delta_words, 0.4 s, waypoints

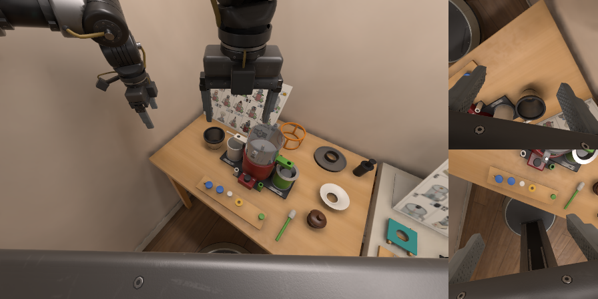R 27 222 253, 0 100 0, 100 0 -2, 103. L -249 377 431, 0 100 1, -12 -1 99, 90. Base. Head 1 53. Camera 670, 0 80 60, 100 0 0

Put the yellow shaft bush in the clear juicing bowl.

R right 13 down 165 near 13 cw 2 close 56 L away 1 B500500500
